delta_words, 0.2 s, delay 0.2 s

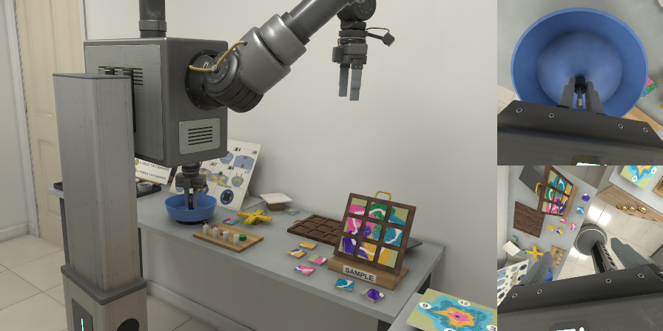R 253 77 1070, 0 100 0, 1 0 -100, 110. L -214 553 1555, 0 100 0, 97 0 -22, 20. Base. Camera 1415, 0 24 97, 100 -2 0

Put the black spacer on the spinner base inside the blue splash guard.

R right 0 L up 1 tipaway 0 open 17 B500500500
